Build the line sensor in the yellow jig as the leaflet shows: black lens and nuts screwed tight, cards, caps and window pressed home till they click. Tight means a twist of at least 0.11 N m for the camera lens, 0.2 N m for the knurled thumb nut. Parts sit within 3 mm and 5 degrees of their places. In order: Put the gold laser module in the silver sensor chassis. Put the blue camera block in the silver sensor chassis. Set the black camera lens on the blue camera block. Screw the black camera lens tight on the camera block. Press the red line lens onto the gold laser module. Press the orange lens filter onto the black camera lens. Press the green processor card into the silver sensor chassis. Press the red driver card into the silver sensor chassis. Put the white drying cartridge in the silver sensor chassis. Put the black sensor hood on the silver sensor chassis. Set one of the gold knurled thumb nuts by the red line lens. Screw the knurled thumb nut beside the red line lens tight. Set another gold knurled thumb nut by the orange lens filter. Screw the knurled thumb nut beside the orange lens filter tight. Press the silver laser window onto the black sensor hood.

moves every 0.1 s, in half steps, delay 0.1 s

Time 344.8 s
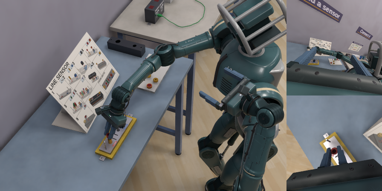C547 R442831502467590471435500576019e509779575 L543718467435507576574479564110e568786406

R500510500
R500510500
R500510500
R500510500
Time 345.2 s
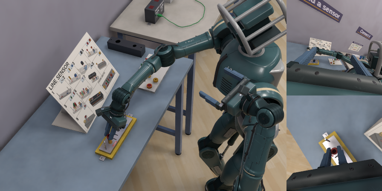C547 R442833502467590471435500576019e509780575 L543718467435507576574479564110e568786406

R500510500
R500510500
R500514500
R500518500
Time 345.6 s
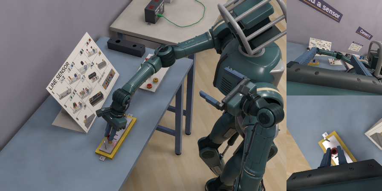C547 R442834502466590471435500576019e509781575 L543718467435507576574480564110e568786406

R500522500
R502526502
R500526502
R500526502503500496500
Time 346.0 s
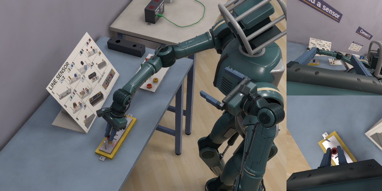C547 R442834502466589471435500576019e509781575 L544718468435507576574480564110e568786406

hold
hold
R502514502
R502504502503500496510
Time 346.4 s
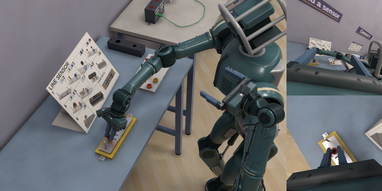C547 R442834502466589471435500576019e509781575 L544718468435507576574480564110e568786406

R500502502
hold
hold
R500494500
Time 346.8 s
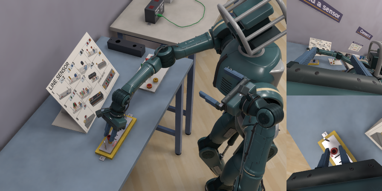C547 R442835502467590472435500576029e509781574 L543718467436507576574479564110e568786406

R500482500
R500464500500502500500
R503440507500508500500
R509424518500512500513
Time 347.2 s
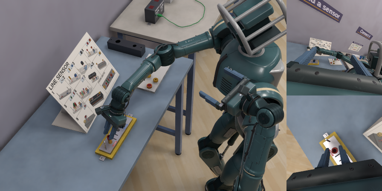C547 R442827503467590472437500578029e508777576 L543718467435507576574479564110e568786406

R523436546500514500500
R537460573500516500500
R547488588500516500500
R552508591500514498500
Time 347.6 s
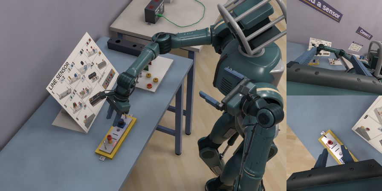C547 R448817514463590476445500584042e506772589 L543718467436507576574479564110e568786406

R554516592500514498500
R552518591500514498500
R552518593500512498500
R554516596500512498500
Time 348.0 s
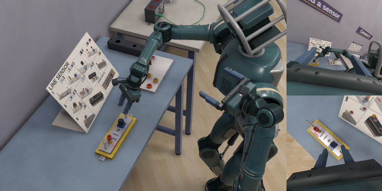C547 R459819534461590480454500589042e509774611 L543718467436507576574479564110e568786406

R554518594500512498500e540502593
R554518594500512498500e545500588
R552516593500514498500e551504585
R552516593501514496500e556502580
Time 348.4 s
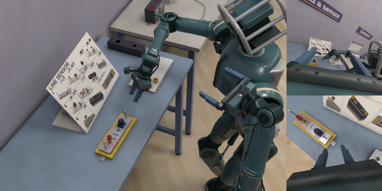C547 R472823556459590484464500593042e520775636 L543718467436507576574479564110e568786406

R552516593500514498500e563498577
R554516594500512498500
R554516594500512498500
R552516593500512498500
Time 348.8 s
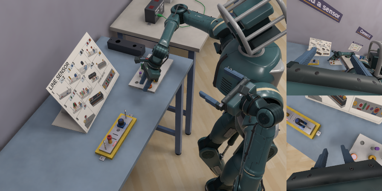C547 R484826577458590488473501596042e536775653 L543718467436507576574479564110e568786406

R549516589500512498500
R542516578500512498500
R524522550500508500500
R504528525
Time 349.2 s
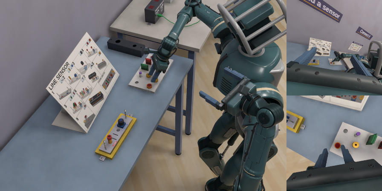C547 R492829592458590491481501598042e550773661 L543718467436507576574479564110e568786406

R497520508
hold
hold
hold
R492518497
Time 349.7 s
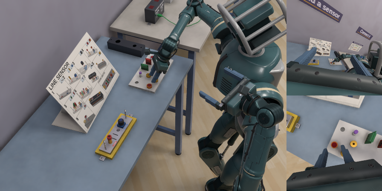C547 R492832594458590491481501598042e553774663 L543718467435507576574479564110e568786406

R486536496
R483546495
R483544495
R486536496
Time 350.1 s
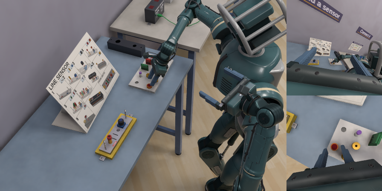C547 R489838593458590491481501598042e551776661 L543718467435507576574479564110e568786406

R488526498
R494514499
hold
hold
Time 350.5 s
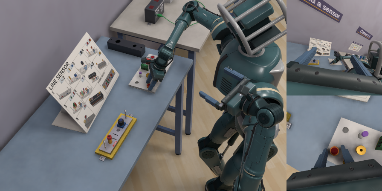C547 R487844592458590491481501598042e549779660 L543718467435507576574479564110e568786406

R500500500500500500460
R500500500500500500460
R500500500500500500461
hold
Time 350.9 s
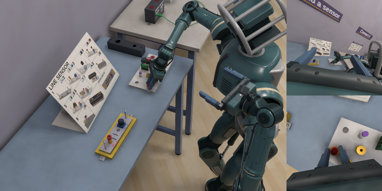C547 R487844592458590491481501598028e549779660 L543718467435507576574479564110e568786406

hold
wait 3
R498482498e496488499
R495466493500498500500
R484454471500496500500
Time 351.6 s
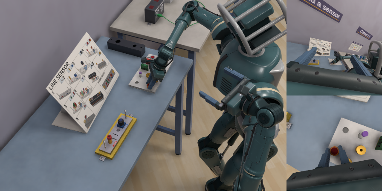C547 R487842592457590491481501598028e548777660 L543718467436507576574479564110e568786406

R474450447500494500500
R463454427502494500500
R458462418502494500500
R457468414500494500500e425496438
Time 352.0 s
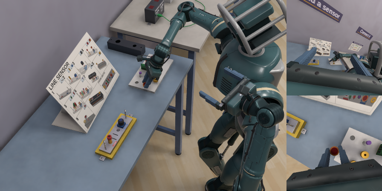C547 R482833582458590490478500597028e539777654 L543718467435507576574479564110e568786406

R457470414498494500500
R455470414500494500500
R455470412500494502500
R457470412500494502500
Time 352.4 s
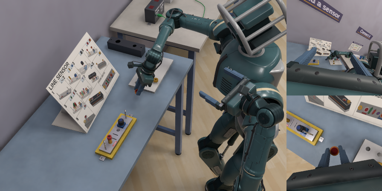C547 R472826564459590488473501596028e523776640 L543718467435507576574479564110e568786405

R457470414500494502500
R457470414500494500500
R457472414500494500500
R457484416500494502500
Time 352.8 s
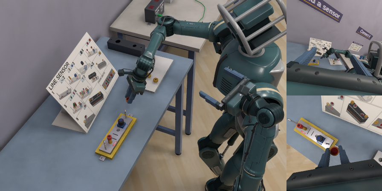C547 R461819542460591486468501595028e510774617 L543718467435507576574479565110e568786405

R462502423500494502500
R473528443
R483550467
R492554487e500518486
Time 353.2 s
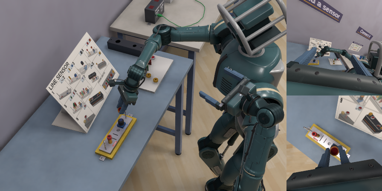C547 R455820528460591485465500594028e507774605 L543718467435507576574479565110e568786405

R498544498
R500522500
hold
hold
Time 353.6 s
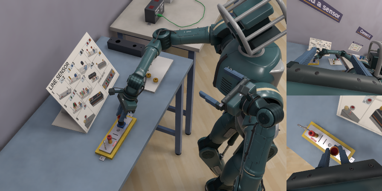C547 R453829527460590485465500594028e507778603 L543718467435507576574479564110e568786406

hold
R500504500
R500510502
R502512502
R502512502
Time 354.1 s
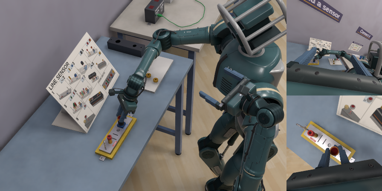C547 R453830527460590485465500594028e508778603 L543718467435507576574479564110e568786406

R500510500
R500510500
R500512500
R500512500
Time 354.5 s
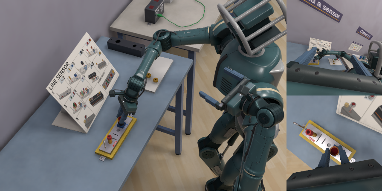C547 R453833527460590485465500594028e508780603 L543718467435507576574479564110e568786406

R500516500
R500520500
R500524500
R500528502
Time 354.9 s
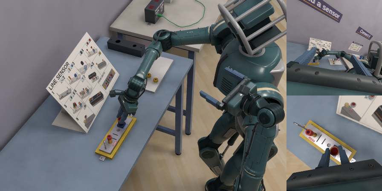C547 R453833527459590484466500594028e508780603 L544718467435507576574480564110e568786406

R502528500
hold
hold
R500514500
R500504500501500496510
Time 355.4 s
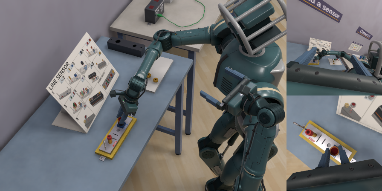C547 R453833527458589484466500594028e508780603 L544718468435507576574480564110e568786406

R500502500
hold
R502498500
R500496500
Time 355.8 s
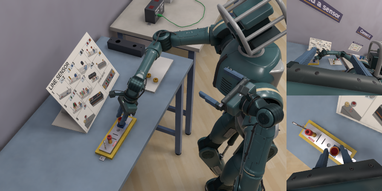C547 R453833527460590484466501594038e508780603 L543718467436507576574479564110e568786405

R500482500500498500500
R501464504500496500520
R507446521500488500500
R513438545500480500500
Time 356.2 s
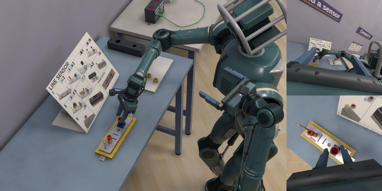C547 R454828528460590483463501593046e508777606 L543718467435507576574479564110e568786406

R521458572500478500500
R526484591500478500500
R529504598500480498500
R529508600500480498500
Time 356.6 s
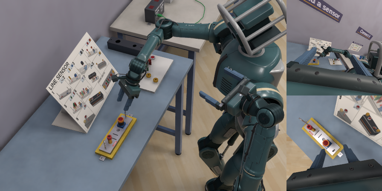C547 R458820541462590478450500587058e512774621 L543718467436507576574479564110e568786406

R529510600498480500500
R529508600498480500500
R531510600500482498500
R531508600500482500500
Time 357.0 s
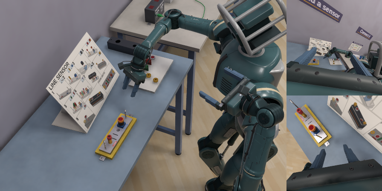C547 R465822566466590471436501577058e529775646 L543718467436507576574479564110e568786406

R529508598500480500500
R529508600500480500500
R531510600500480498500
R530508602500480498500
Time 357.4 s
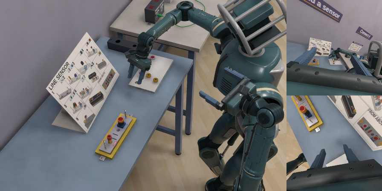C547 R472824587470589466426500567058e545774659 L543718467436507576574479564110e568786406

R529508602500482500500
R529508600500482500500
R531508598500480500500
R531508600500480500500
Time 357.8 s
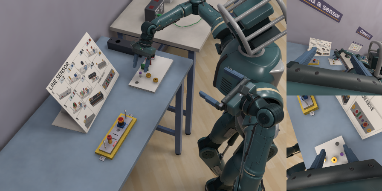C547 R478825607475589463418501557058e557772664 L543718467436507576574479564110e568786406

R529510596500480500500
R525512585500482500500
R514520553500488500500
R505526521
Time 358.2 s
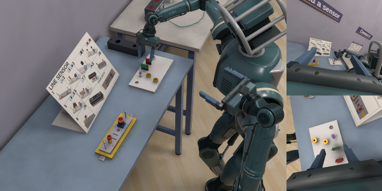C547 R484827627479589459411500545058e568769667 L543718467436507576574479564110e568786406

R500518502502498498500
hold
hold
R500500500
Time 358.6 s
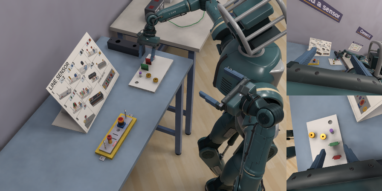C547 R485830629481589459410500543058e568770667 L543718467435507576574479564110e568786406

R498504498
R495512491
R492524485
R491532482
